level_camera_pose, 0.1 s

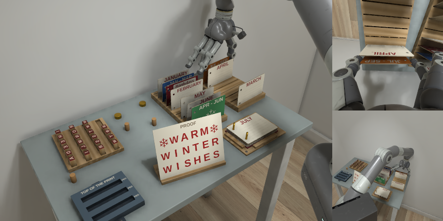R 183 595 1098, -7 100 -5, -78 -9 -62, 133, tips 0 -82 176, 30 118 163, 0 75 178, -30 118 162. Base. Camera 692, -1 60 80, 100 2 0
R546649524493600495422491438133t500500500i500500500m500500500r500500500 B500500500

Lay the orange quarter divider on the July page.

R546649524493600495422491438119t500504501i500496503m500496501r500495504
